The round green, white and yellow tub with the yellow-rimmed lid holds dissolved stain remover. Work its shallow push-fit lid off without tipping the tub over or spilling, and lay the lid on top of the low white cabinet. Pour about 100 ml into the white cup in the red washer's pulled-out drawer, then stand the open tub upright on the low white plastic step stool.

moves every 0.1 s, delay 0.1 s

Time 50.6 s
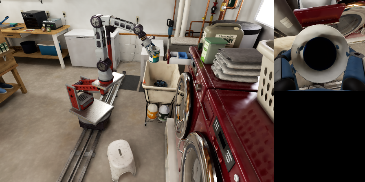C536 R535641591559579484473500404088t519449646i518553647m482551647r482450646e409578627

R486544472500507501500
R486544472500507501500
R485544473500507500500
R485544474499508500500
R484545474499508500500
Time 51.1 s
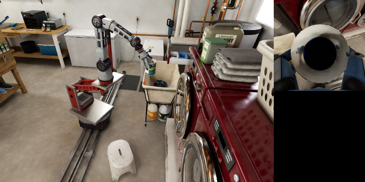C536 R527665577556580477462501408088t519449646i518553647m482551647r482450646e413578625

R484545474500507500500
R483544475500507500500
R483544475500507501500
R482544476500507500500
R481545475500507500500
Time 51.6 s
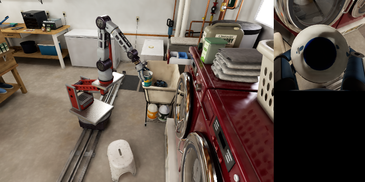C536 R519689563552580470450500414088t519449646i518553647m482551647r482450646e424579618

R479545476500507500500
R479545476500507500500
R478545477500507500500
R479544477500507500500
R478544478500507500500
